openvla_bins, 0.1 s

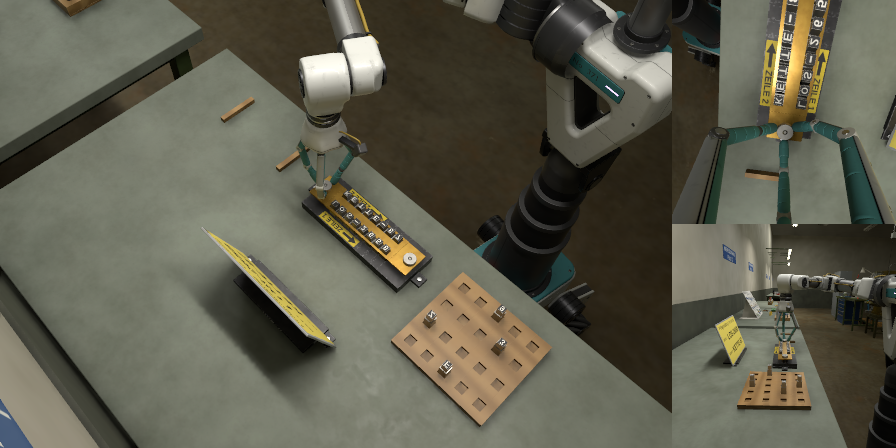R -23 -82 1262, 0 52 85, -92 33 -20, 24, tips 0 -18 199, 18 10 199, -15 8 199. Base. Camera 1090, 0 -52 -85

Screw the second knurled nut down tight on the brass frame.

128 128 128 128 128 128 32 128 125 128 132 129 128 130 127 128 128 128 128
